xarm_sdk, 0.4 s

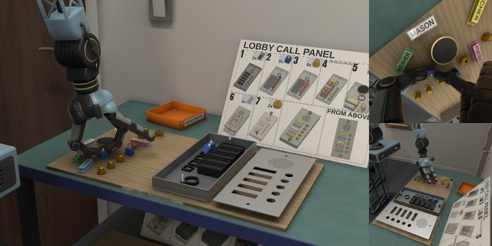R 550 -31 25, 14 -11 -98, 77 -61 18, 13, tips 0 -19 159, 30 123 159, 0 17 161, -30 125 157. Camera -432 -747 557, 84 41 -35, 44 -90 1
arm.set_servo_cartesian([550.0, -30.7, 25.4, 169.8, -0.1, 51.9])
arm.set_gripper_position(72)
arm.move_thumb(0.0, -18.7, 158.6)
arm.move_index(30.3, 122.7, 158.8)
arm.move_middle(0.0, 17.5, 160.7)
arm.move_ring(-30.3, 124.7, 157.0)

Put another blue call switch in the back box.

arm.set_servo_cartesian([550.0, -30.6, 25.3, 169.8, -0.1, 51.9])
arm.set_gripper_position(0)
arm.move_thumb(0.0, -13.6, 154.9)
arm.move_index(30.3, 115.4, 164.6)
arm.move_middle(0.0, 7.8, 155.2)
arm.move_ring(-30.3, 116.8, 163.9)
